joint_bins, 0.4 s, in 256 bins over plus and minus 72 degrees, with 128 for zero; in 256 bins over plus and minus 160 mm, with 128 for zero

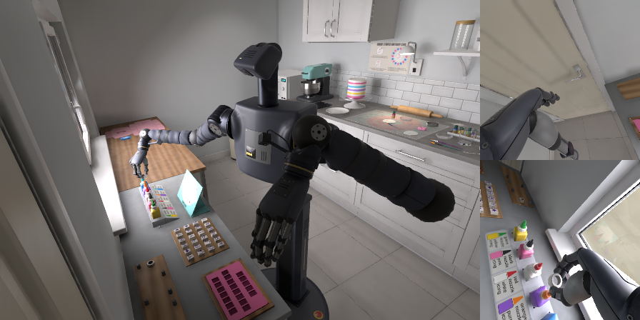R joints -27 55 60 58 86 -86 -78, 242 -731 178, 1 1 -100, 95 32 1, 22, tips 16 26 125, 24 64 125, 6 62 126, -10 42 56, -22 42 51. L joints 71 71 -37 122 76 -97 42, 465 324 474, 0 0 -100, -100 0 0, 96, tips 15 12 123, 21 -106 124, 4 -106 125, -13 -107 122, -28 -104 102. Torso joints 802. Base. Camera 809 578 860, -64 -63 -44, -67 74 -7

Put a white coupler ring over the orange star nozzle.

136 134 121 108 130 128 112 21 128 128 128 128 128 128 128 128 128 128 128 128 128 128 128 128 128 128 128 128 128 128 255 128 128 128 128 128 128 128 128 128 128 128 128 128 128 128 128 128 128 128
